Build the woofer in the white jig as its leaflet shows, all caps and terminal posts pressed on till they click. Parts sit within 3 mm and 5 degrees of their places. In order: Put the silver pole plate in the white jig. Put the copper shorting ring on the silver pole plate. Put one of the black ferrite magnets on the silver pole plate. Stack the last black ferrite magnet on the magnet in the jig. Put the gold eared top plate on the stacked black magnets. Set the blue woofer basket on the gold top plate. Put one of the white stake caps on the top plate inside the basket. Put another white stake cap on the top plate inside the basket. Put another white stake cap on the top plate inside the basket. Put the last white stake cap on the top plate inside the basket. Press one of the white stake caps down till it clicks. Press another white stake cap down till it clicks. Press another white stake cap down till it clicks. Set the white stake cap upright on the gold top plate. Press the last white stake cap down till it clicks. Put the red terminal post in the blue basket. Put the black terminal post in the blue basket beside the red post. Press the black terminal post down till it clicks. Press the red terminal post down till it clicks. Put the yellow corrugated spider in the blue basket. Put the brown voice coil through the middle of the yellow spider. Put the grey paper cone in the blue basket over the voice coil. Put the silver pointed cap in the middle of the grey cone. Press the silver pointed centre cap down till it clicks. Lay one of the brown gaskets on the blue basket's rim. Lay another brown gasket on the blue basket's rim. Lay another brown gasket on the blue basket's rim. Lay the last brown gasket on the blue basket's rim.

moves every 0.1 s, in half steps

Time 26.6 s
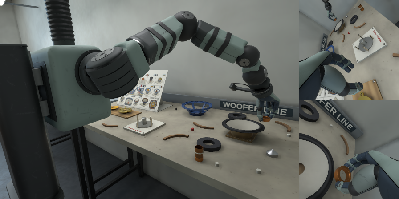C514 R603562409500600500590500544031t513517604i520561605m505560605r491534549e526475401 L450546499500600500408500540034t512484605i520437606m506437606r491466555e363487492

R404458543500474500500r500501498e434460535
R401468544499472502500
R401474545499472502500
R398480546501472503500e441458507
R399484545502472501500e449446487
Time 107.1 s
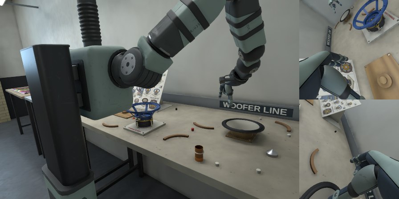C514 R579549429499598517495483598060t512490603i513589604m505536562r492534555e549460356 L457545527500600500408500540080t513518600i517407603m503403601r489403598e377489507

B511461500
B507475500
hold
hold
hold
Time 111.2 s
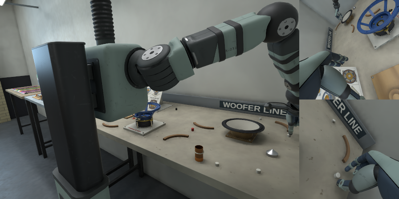C514 R635581413503600504568495573013t513522605i513557606m505537562r492534556e576485364 L466545522500600500408500540080t513518600i517407603m503403601r489403598e387489502

R494508504
R495508502
R497508501
R498508499
R499508497
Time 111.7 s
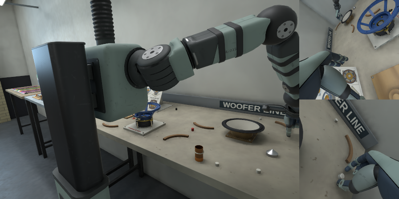C514 R635583413503600504568495573013t513522605i513557606m505537562r492534556e576486365 L466545522500600500408500540080t513518600i517407603m503403601r489403598e387489502

R499506497
R498506499
R498506499
R498504499
R498498499
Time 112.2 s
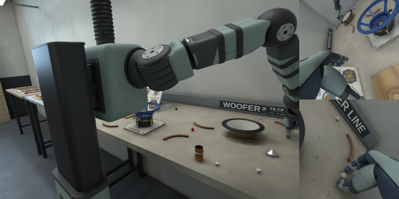C514 R635585413503600504568495573013t513521605i513557606m505537562r492534556e577487366 L466545522500600500408500540080t513518600i517407603m503403601r489403598e387489502

hold
hold
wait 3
R499498497501502498500
R500498496t500503500i500498500
Rt500506500i500494500
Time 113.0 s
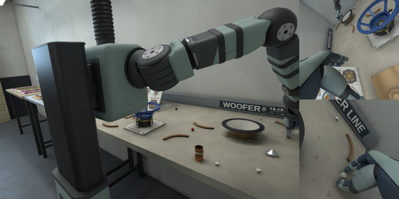C514 R635585413504600504569494573011t513522605i513557606m505537562r492534556e577487365 L466545522500600500408500540080t513518600i517407603m503403601r489403598e387489502

hold
Rt500505500i500494500
Rt500505500i501494500
Rt500505500i501494500
Rt500502500
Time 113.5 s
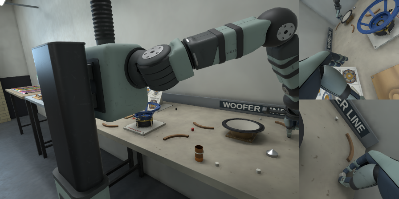C514 R635585413504600504569494573002t513528605i514550606m505537562r492534556e577487365 L466545522500600500408500540080t513518600i517407603m503403601r489403598e387489502

Rt500506498i500493498r500500499
R498500499t501511496i501488495m500500497r500500497
Rt501516494i502485493
R498496499t502515494i503486494
R498484499t502517494i503485494m500500497r500500498
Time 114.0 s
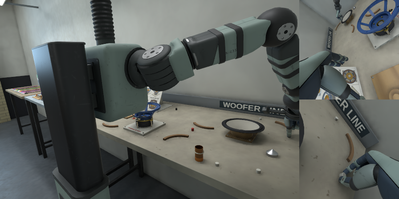C514 R635585413504600504569494573000t513529604i514548605m505537559r492534553e576487365 L466545522500600500408500540080t513518600i517407603m503403601r489403598e387489502

R496470500500498500500t502516495r500500498
R482456505500492500500m500500497r500500498
R466448510500486500500
R447446519500476500500m500500497r500500498
R430450526498468499500
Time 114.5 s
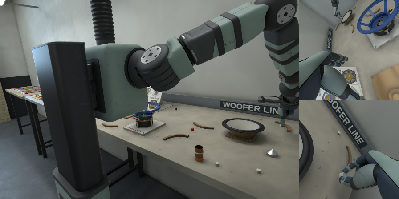C514 R627573416504600504558494581000t512530605i515548606m505537555r492534550e573478363 L466545522500600500408500540080t513518600i517407603m503403601r489403598e387489502

R418456532498464499500
R414462532499462502500t504515494m500501498r500501498
R413468534499460502500
R414472532500460500500
R413474534500460500500e483474503
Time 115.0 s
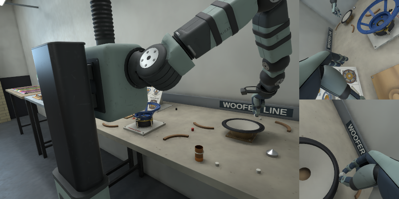C514 R604564425503600505527495596001t513530604i515548606m505538553r492535548e567467362 L466545522500600500408500540080t513518600i517407603m503403601r489403598e387489502

R414474532499460502500t504515495r500501499
R414476532499460502500
R415478535502462501500
R415480535502462501500
R415480535500460500500
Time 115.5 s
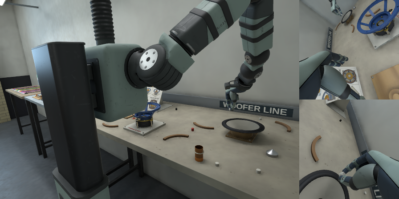C514 R582558434500600505491495599001t514530605i515548606m505538553r492536547e562460365 L466545522500600500408500540080t513518600i517407603m503403601r489403598e387489502

R413482534500460500500
R414482532499460502500
R414484532499460502500
R413486534500460500500
R413486534500462500500
